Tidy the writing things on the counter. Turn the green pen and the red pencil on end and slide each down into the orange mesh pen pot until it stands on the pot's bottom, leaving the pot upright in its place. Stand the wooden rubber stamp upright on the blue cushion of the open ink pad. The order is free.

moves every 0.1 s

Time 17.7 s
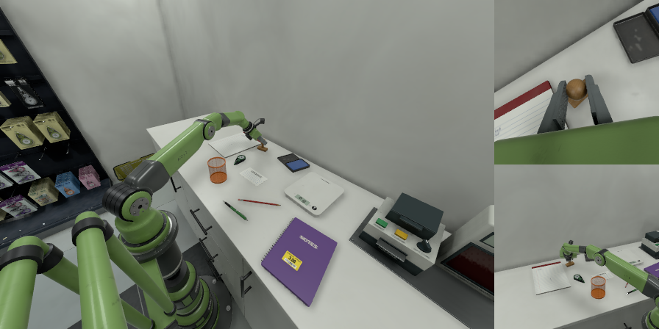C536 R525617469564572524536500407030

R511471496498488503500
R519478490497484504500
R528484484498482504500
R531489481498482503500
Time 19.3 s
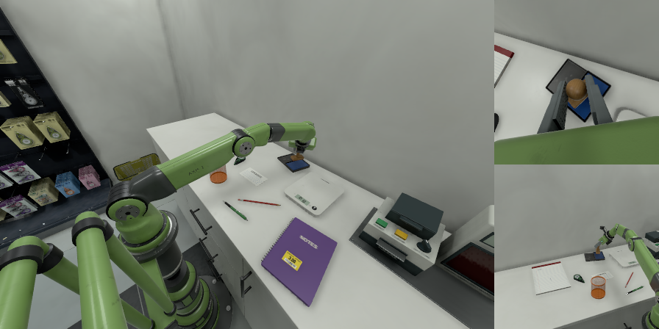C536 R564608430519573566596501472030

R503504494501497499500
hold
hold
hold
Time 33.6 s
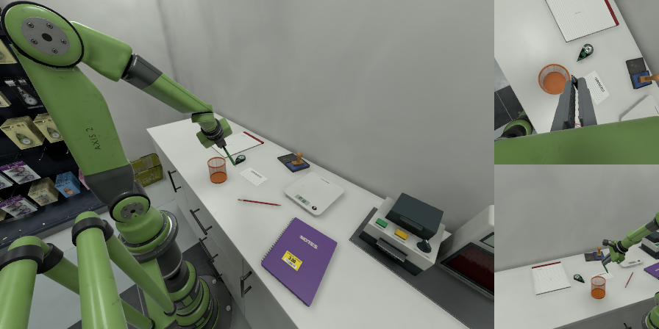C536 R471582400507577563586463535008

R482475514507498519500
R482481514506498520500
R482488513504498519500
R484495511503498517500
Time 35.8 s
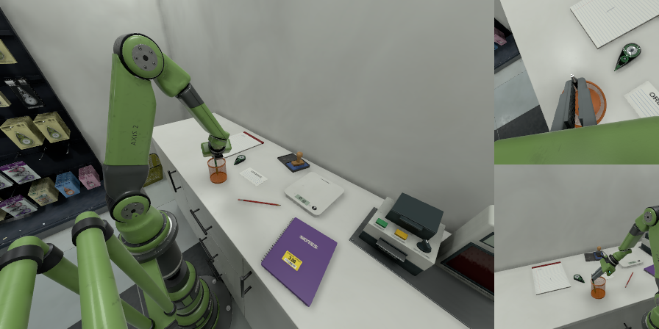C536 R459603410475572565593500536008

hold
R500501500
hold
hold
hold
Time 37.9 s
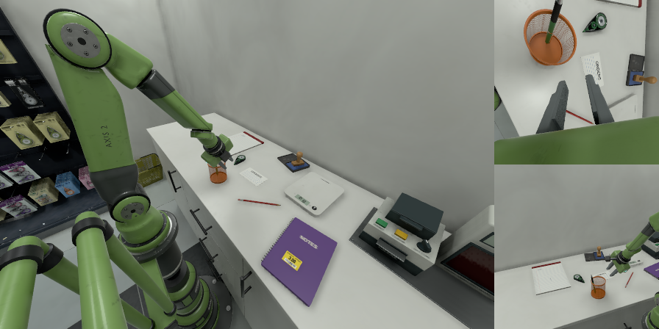C536 R479601389524585547561449561032

R516510485489495485500
R516510484488495486500
R516510484487495487500
R515510483486495488500
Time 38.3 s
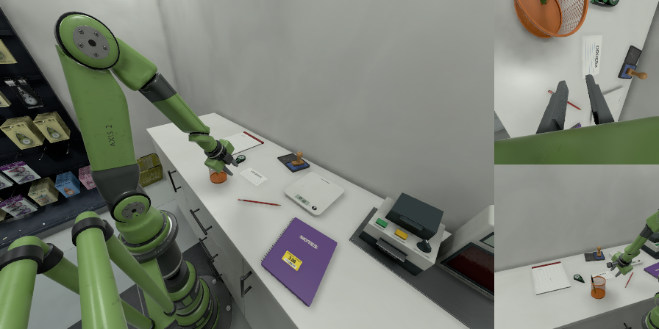C536 R485605383538585535545449573032

R513510482484496489500
R512510482483495490500
R511510482483495491500
R511510481483495492500
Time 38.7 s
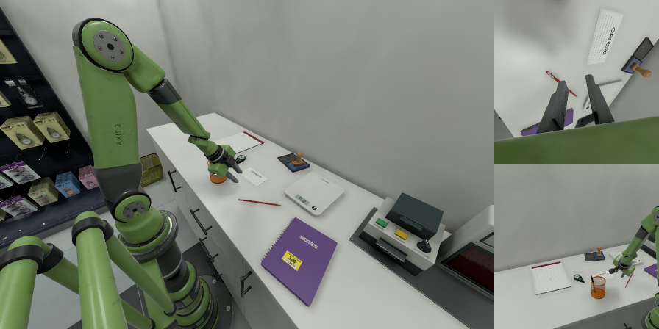C536 R490609375549585519533462586032

R509510481483495493500
R509510481482495494500
R507511483482495495500
R507511485482495495500
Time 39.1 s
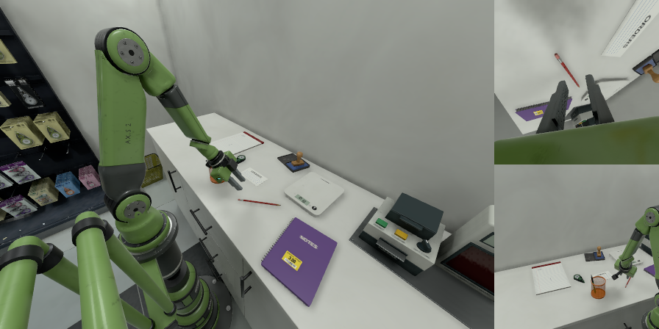C536 R494613368555583502524482595032

R505510489484495496500
R504508493488496497500
R502505496492497498500
R501503498495498499500
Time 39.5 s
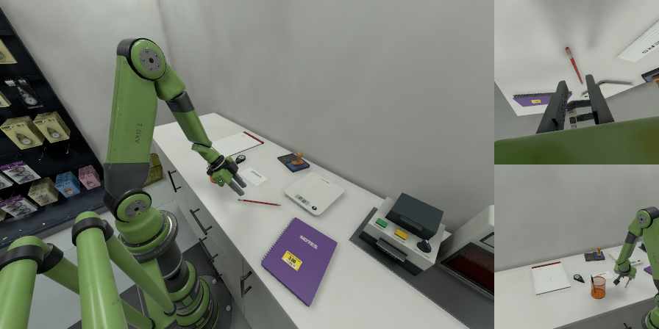C536 R496617364559580491518498598032

hold
hold
hold
R503512499
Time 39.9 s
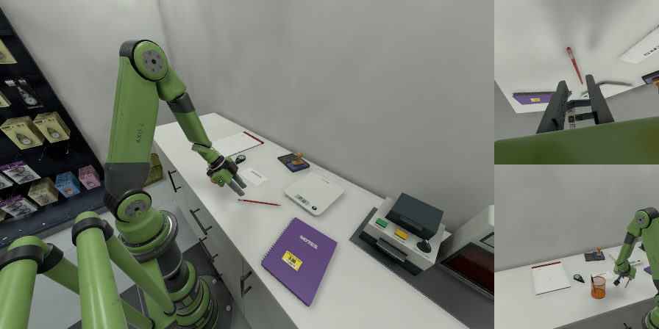C536 R496617364560580490517500599032

R506524498500500500487
R506527498
R505522499
R504516500
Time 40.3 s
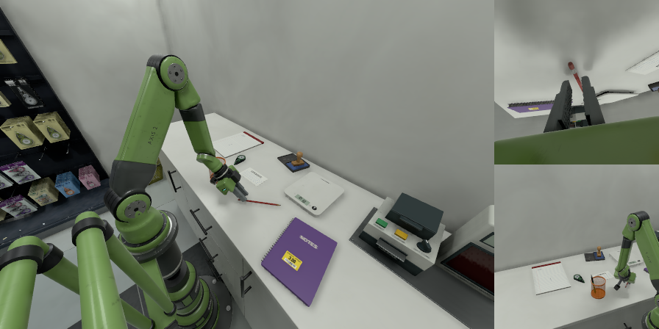C536 R498627364559580489517500599019

R503511500
R502507500
R502505499
R501503499
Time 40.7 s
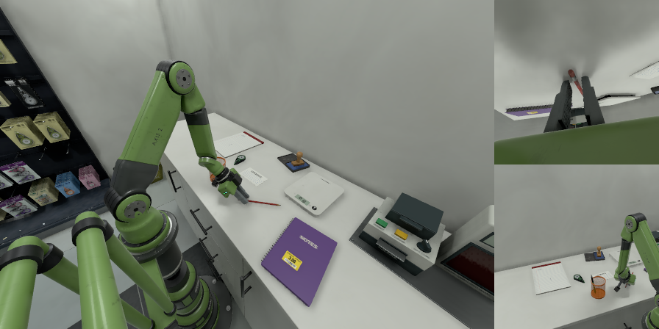C536 R499630363559580490517500599018

hold
R500501500
R500501500500499500481
hold
hold
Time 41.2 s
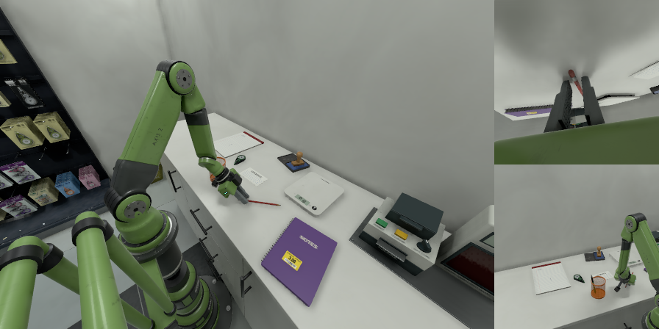C536 R499630363560580490516500599017

hold
hold
hold
hold
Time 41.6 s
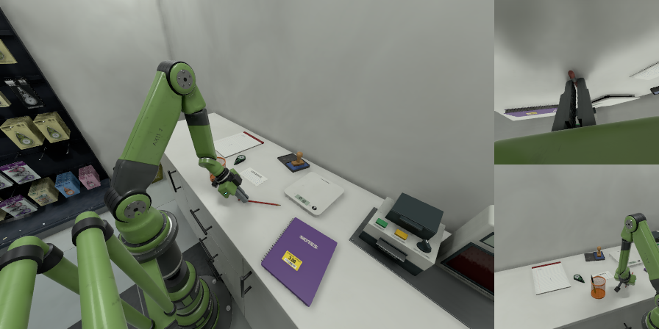C536 R499630363560580490516500599006

hold
R500487501503501501500
R500475503506502502500
R498471506512503503500
R497474510516503504500
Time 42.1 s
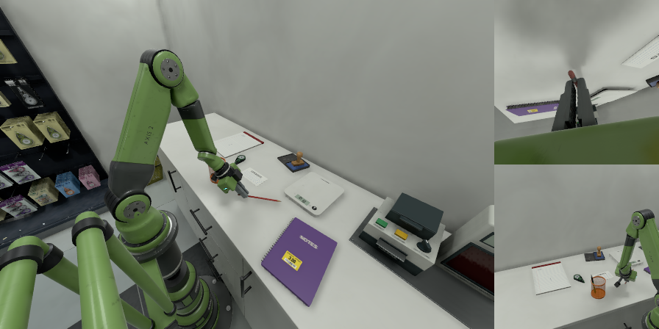C536 R499623365557582496519492598006

R495476513518503505500
R493478515519503506500
R491479516519503507500
R490478517518503508500
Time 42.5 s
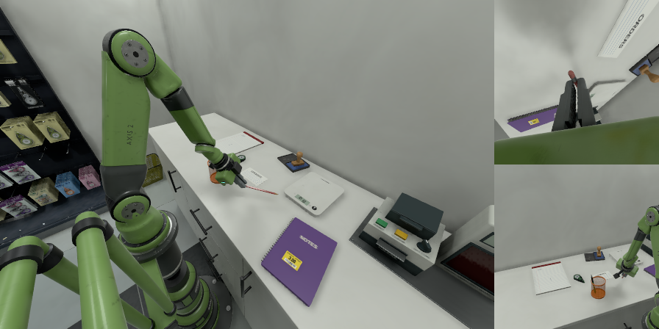C536 R496613370551585515525469592006

R489477518517503509500
R487477519517503510500
R485477519517503511500
R484477517515503512500
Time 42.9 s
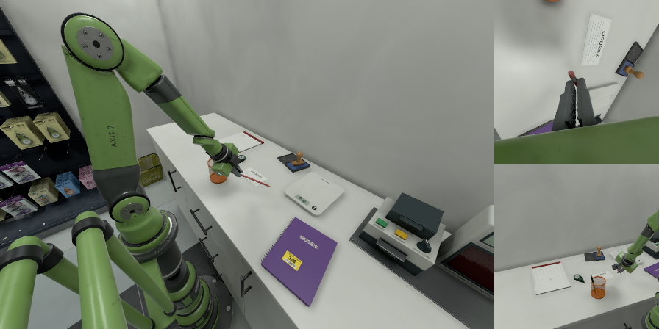C536 R491604378540585533534452581006

R483475516514503514500
R482475515512504515500
R480475515511504516500
R480475516510504517500
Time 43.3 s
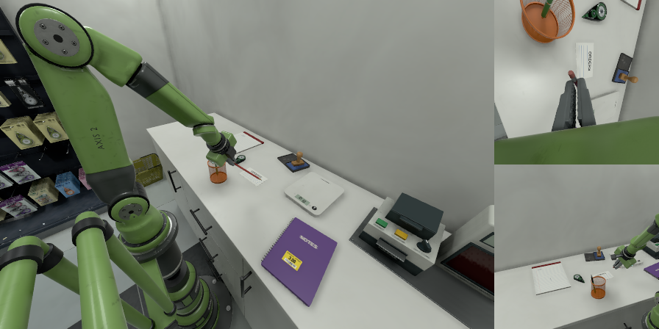C536 R483594384525585547548447570006

R480473516510504518500
R479473516509504518500
R478472515508504518500
R478473515507504518500
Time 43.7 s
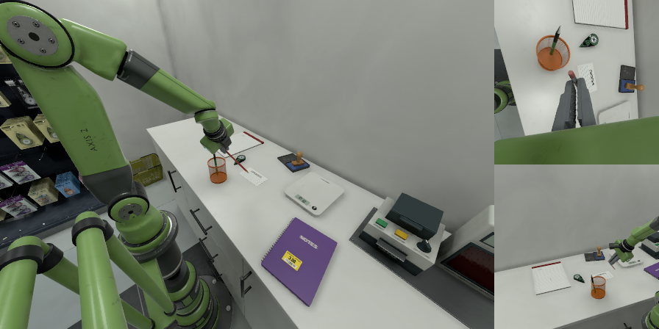C536 R475583390508582556564453560006

R478474515507504519500
R478475516507503519500
R478476516506503519500
R479479515506504519500
